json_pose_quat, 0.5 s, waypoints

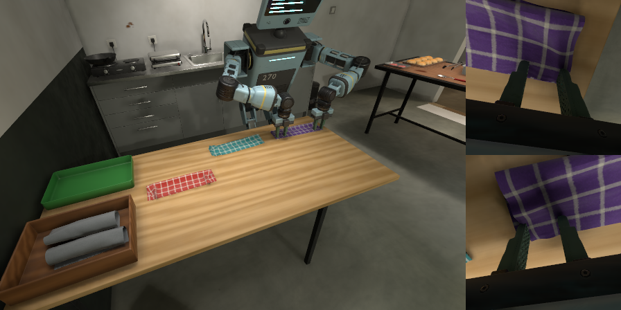R 421 -129 16, -5 0 -100, 7 100 -1, 36. L 437 112 16, -6 -1 -100, 6 100 -1, 36. Base. Camera 1360 -748 681, -76 26 -59, 35 94 -4
{"right": {"position": [0.421, -0.129, 0.016], "rotation": [0.024, -0.033, -0.999, 0.002], "gripper": 0.036}, "left": {"position": [0.437, 0.112, 0.016], "rotation": [0.030, -0.030, -0.999, 0.005], "gripper": 0.036}, "base": [0.000, 0.000, 0.000]}

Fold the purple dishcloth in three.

{"right": {"position": [0.420, -0.131, 0.041], "rotation": [0.024, -0.037, -0.999, -0.003], "gripper": 0.043}, "left": {"position": [0.435, 0.114, 0.041], "rotation": [0.030, -0.025, -0.999, 0.000], "gripper": 0.043}}
